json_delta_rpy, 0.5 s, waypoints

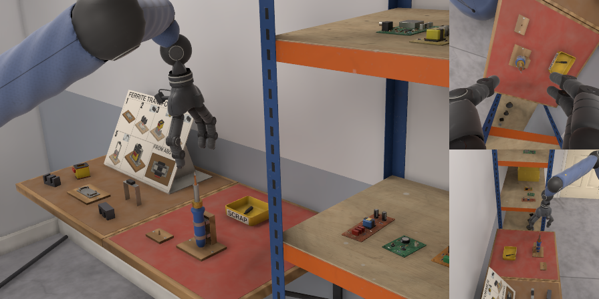R 699 -279 285, 8 0 -100, 88 47 7, 96, tips 0 -60 177, 15 59 178, -15 58 178. Base. Camera 91 -1566 800, 45 83 -34, 87 -50 -7

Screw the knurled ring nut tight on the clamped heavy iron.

{"arm": {"position": {"x": 6.2, "y": 0.6, "z": 58.8}, "rotation": {"roll": -1.2, "pitch": -12.7, "yaw": 0.0}, "grip": 0.64, "thumb": {"thumb_x": 0.0, "thumb_y": -0.3, "thumb_z": 0.0}, "index": {"index_x": 0.0, "index_y": 0.5, "index_z": 0.6}, "middle": {"middle_x": 0.0, "middle_y": -0.4, "middle_z": 0.6}}}
